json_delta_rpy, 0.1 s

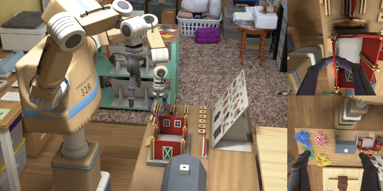R 336 -234 535, 0 0 -100, 0 100 0, 126, tips 0 -74 146, 0 74 147. L 353 235 181, -5 -2 -100, 100 1 -5, 0, tips 0 6 145, 0 -9 146. Base. Camera 574 -1473 1181, -15 87 -46, 99 16 -1

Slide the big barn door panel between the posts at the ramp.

{"left": {"position": {"x": 0.0, "y": -0.1, "z": -10.4}}}
